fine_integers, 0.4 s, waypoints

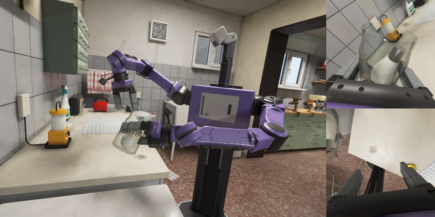R 472 -358 233, -15 19 -97, -16 -97 -17, 94. L 607 -226 168, 21 -97 -16, -70 -3 -72, 89. Camera 1074 127 373, -88 -43 -17, -45 89 9
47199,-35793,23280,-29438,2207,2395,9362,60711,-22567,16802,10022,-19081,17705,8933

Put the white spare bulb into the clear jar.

35398,-43831,13599,-30653,3507,896,9400,53995,-25082,13728,14094,-14875,14294,7500
